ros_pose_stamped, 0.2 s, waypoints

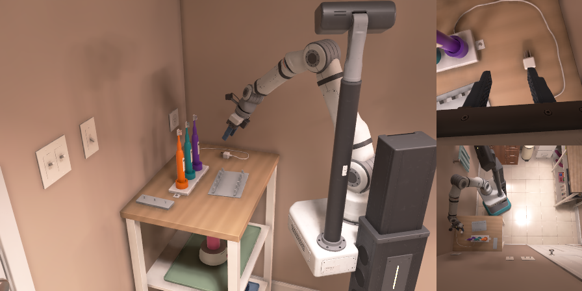R 555 347 134, 27 41 -87, 77 -64 -6, 50. Base. Camera -1044 670 884, 89 -15 -44, -18 -98 -2
pose: {position: {x: 0.5554, y: 0.3465, z: 0.1344}, orientation: {x: -0.879, y: -0.405, z: -0.213, w: 0.133}}
gripper: {position: 0.0503}
base: {forward: 0.0000, left: 0.0000, turn_left: 0.000}

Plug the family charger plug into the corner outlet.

pose: {position: {x: 0.5803, y: 0.3295, z: 0.1160}, orientation: {x: -0.853, y: -0.447, z: -0.235, w: 0.131}}
